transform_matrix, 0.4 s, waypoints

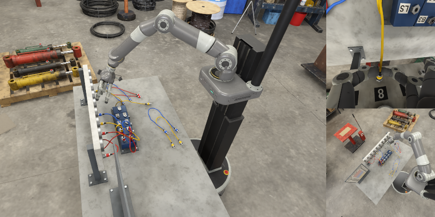R 734 -340 997, 50 12 -86, 5 98 17, 1, tips 0 -14 157, 30 115 165, 0 9 159, -30 115 164. Base. Camera 835 868 1989, -32 -65 -69, -93 37 8
matrix: -0.864 0.051 0.501 0.734 0.130 0.984 0.124 -0.340 -0.486 0.172 -0.857 0.997; gripper: 0.001; thumb: 0.000 -0.014 0.157; index: 0.030 0.115 0.165; middle: 0.000 0.009 0.159; ring: -0.030 0.115 0.164
base: 0.000 0.000 0.000

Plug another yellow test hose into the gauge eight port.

matrix: -0.862 0.050 0.505 0.745 0.129 0.984 0.123 -0.340 -0.491 0.171 -0.854 1.000; gripper: 0.000; thumb: 0.000 0.003 0.145; index: 0.030 0.102 0.173; middle: 0.000 -0.017 0.139; ring: -0.030 0.103 0.173
